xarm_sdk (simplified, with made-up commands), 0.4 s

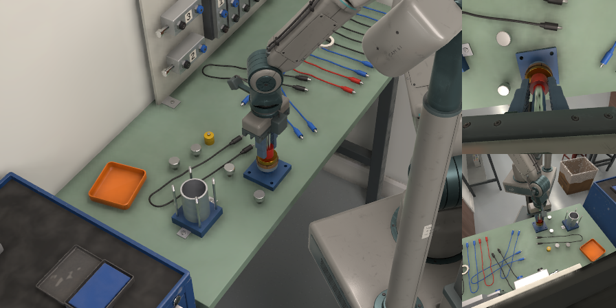R 404 215 86, -1 0 -100, 53 -85 0, 27. Base. Camera -678 629 1336, 65 -20 -74, -34 -94 -5
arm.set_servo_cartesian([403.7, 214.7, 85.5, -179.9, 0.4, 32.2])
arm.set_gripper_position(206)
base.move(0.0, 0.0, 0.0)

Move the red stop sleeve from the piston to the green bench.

arm.set_servo_cartesian([403.9, 214.3, 132.7, -179.9, 0.3, 32.2])
arm.set_gripper_position(0)
